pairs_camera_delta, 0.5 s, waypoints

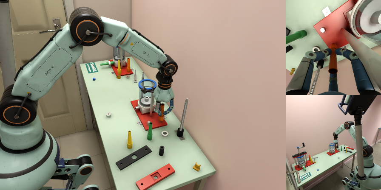R 91 81 996, -2 80 59, 63 -45 63, 11, tips 0 -13 146, 12 7 146, -12 7 146. Base. Camera 741, 3 -80 -60

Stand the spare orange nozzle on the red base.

position x=-1 y=+11 z=+9 grip=-11 thumb thumb_x=+0 thumb_y=+13 thumb_z=-6 index index_x=-14 index_y=-9 index_z=-9 middle middle_x=+16 middle_y=-10 middle_z=-10 | base forward=+0 left=+0 turn_left=+0.0
